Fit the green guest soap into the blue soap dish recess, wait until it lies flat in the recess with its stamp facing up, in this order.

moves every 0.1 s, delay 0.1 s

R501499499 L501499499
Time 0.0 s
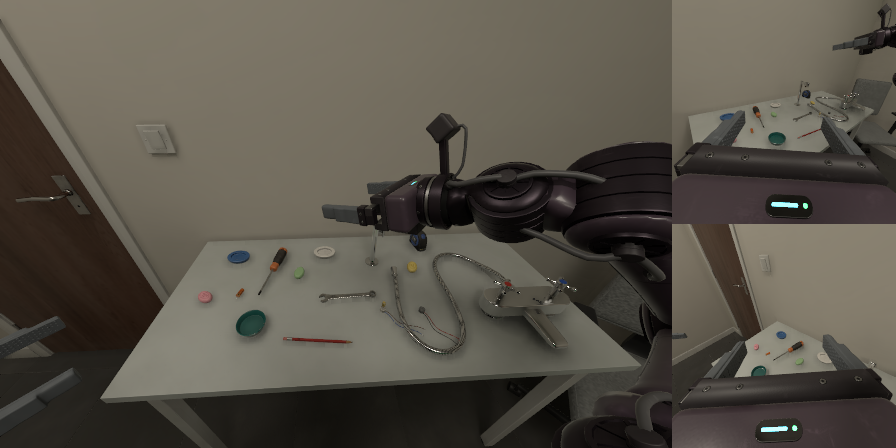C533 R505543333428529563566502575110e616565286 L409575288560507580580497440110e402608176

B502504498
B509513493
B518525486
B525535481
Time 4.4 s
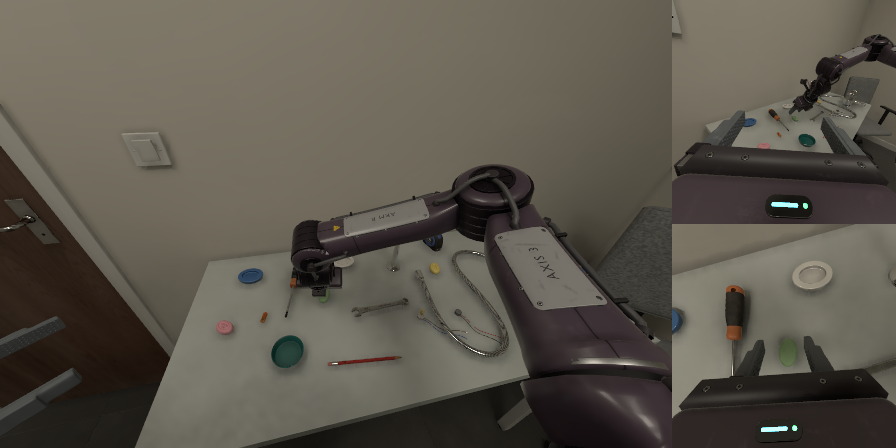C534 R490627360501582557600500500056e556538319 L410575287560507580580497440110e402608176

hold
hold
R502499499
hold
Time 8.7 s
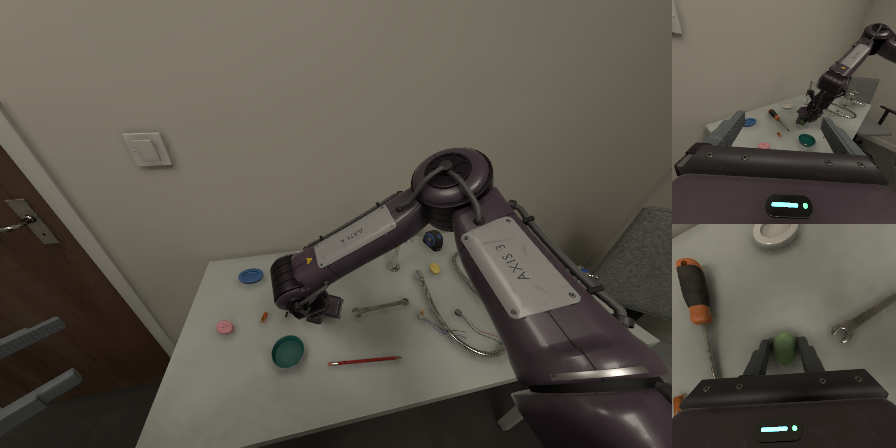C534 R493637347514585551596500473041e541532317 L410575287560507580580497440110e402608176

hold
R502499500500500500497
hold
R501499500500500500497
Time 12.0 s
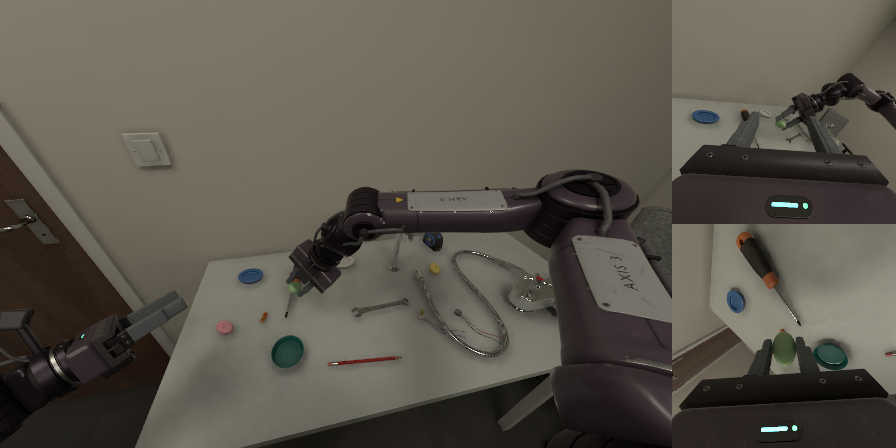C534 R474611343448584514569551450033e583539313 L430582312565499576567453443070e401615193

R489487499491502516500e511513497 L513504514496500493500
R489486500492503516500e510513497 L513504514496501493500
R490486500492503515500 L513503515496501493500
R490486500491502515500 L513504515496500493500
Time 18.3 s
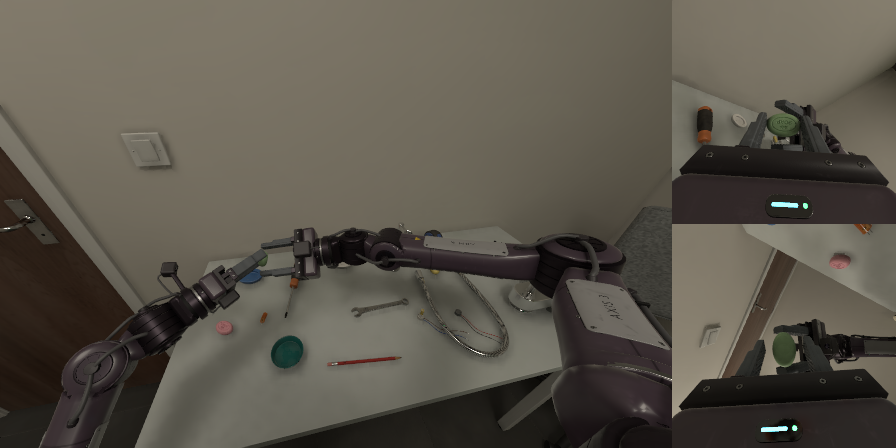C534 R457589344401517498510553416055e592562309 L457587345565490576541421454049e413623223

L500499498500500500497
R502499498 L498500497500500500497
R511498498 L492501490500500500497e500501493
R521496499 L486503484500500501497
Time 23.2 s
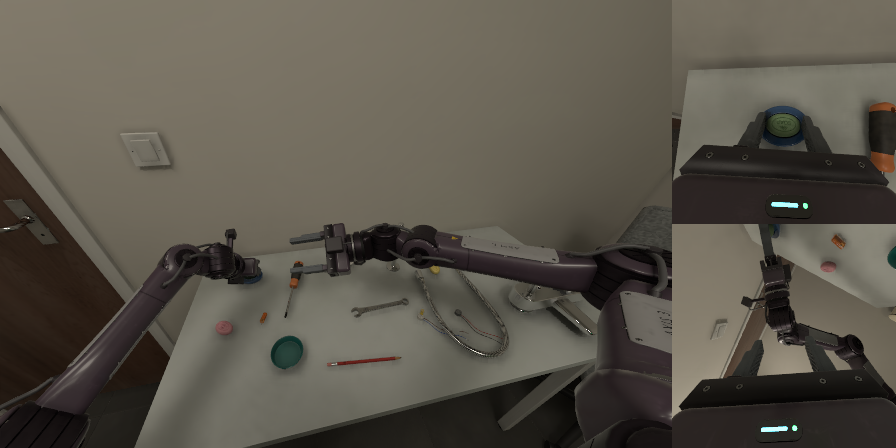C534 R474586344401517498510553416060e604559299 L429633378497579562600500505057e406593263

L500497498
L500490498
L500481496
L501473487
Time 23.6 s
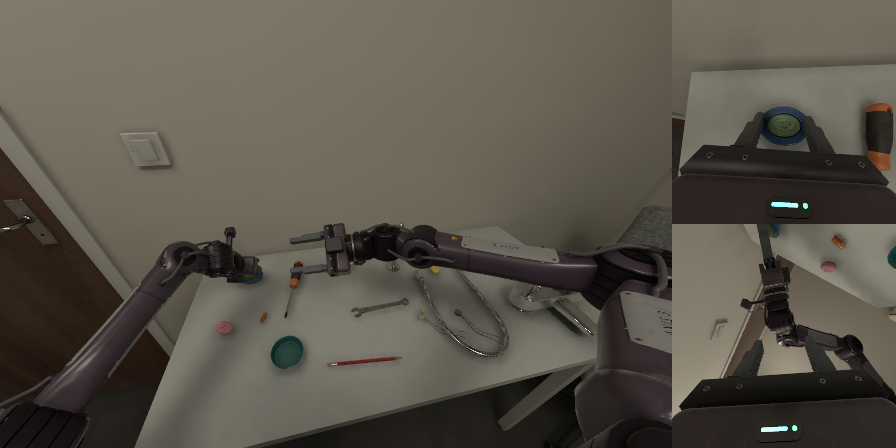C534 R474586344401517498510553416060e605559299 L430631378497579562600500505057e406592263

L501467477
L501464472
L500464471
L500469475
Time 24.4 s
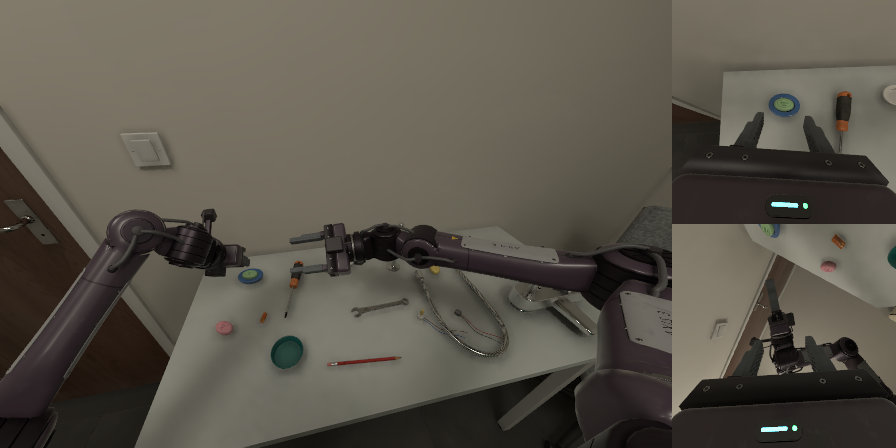C534 R474586344401517498510553416060e604559299 L430608362497578562600500505057e401588261

hold
hold
hold
hold
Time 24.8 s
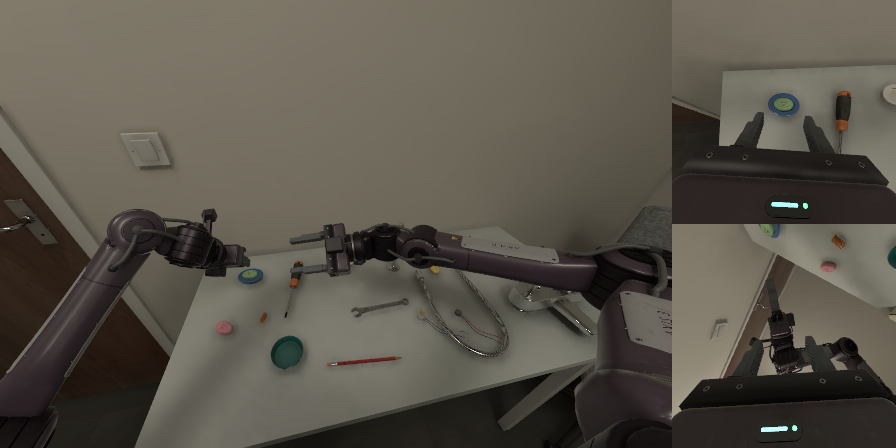C534 R474586344401517498510553416060e604559299 L430608362497579562600500505057e401588261

hold
hold
hold
hold
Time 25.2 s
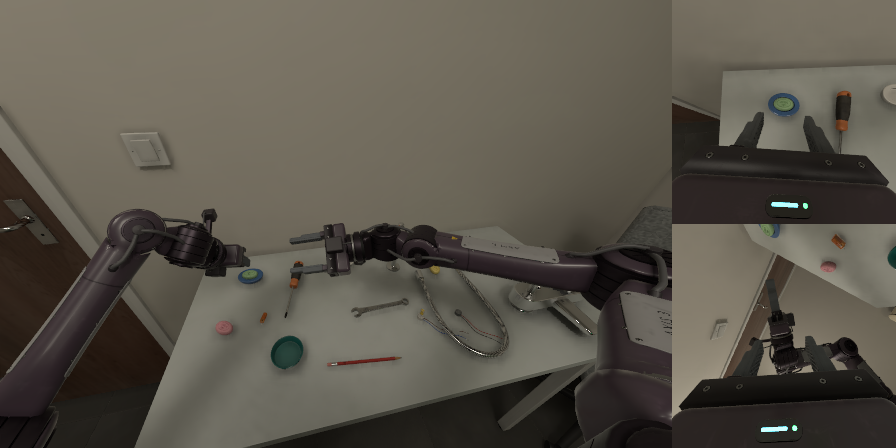C534 R474586344401517498510553416060e604559299 L430608362497579562600500505057e401588261

hold
hold
hold
hold
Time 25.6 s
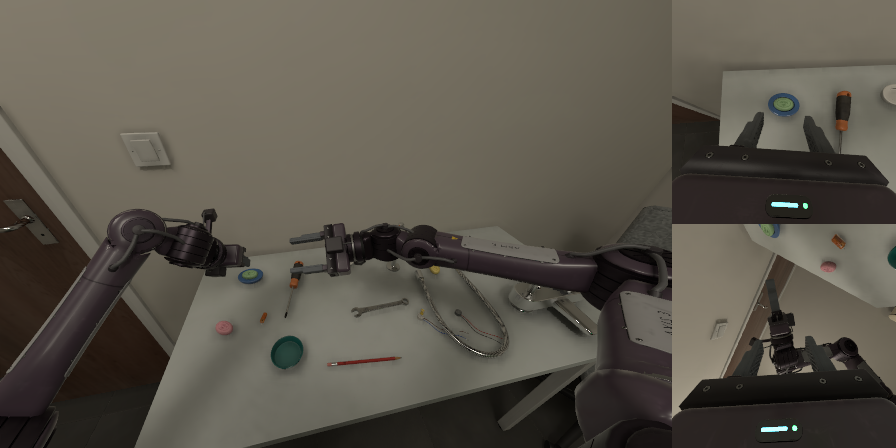C534 R474586344401517498510553416060e605559299 L430608362497579562600500505057e401588261

hold
hold
hold
hold
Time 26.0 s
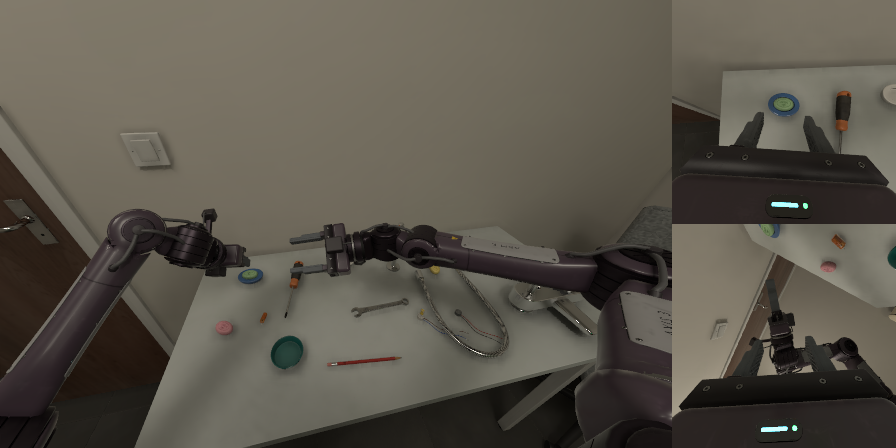C534 R474586344401517498510553416060e605559299 L430608362497579562600500505057e401588261

done
